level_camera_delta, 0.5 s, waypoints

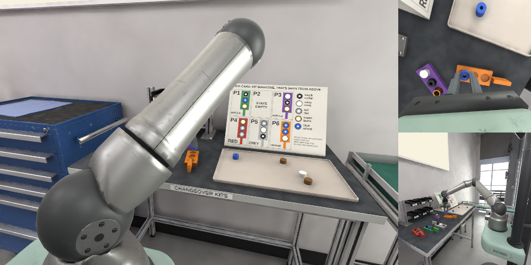R -16 326 762, 17 98 3, 19 0 -98, 22. Base. Camera 385, 0 35 94, 100 -1 0

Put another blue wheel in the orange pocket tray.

R494502507501500500478
